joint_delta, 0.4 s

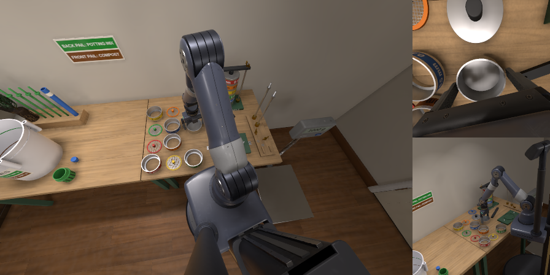R joints -1 51 95 0 34 2, 490 9 835, 0 0 -100, -1 -100 0, 110. Torso joints 547. Base. Head -23 61. Camera 2 128 1555, 45 -19 -87, -38 -92 0

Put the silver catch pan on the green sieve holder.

R500512497499491500481
